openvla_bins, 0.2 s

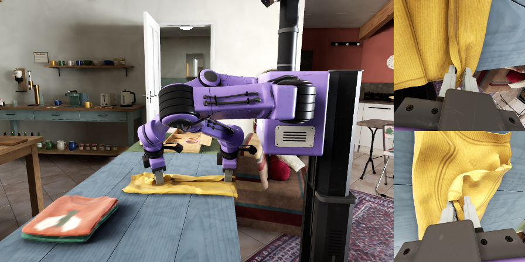R -145 179 991, 3 82 58, -35 -53 77, 19. L 124 182 1036, 4 79 62, 8 -62 78, 17. Base. Camera 1197, 0 -98 -19

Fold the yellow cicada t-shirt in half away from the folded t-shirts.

126 126 122 117 128 130 51 128 130 124 117 128 128 45 128 128 128
